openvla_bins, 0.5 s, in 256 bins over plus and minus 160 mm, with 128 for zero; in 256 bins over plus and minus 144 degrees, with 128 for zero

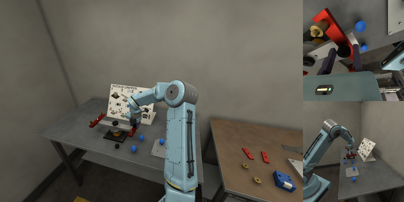R -95 171 783, 1 87 49, 87 24 -44, 44. Base. Camera 663, 0 -87 -50

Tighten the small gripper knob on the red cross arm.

125 124 135 128 108 117 14 128 128 128
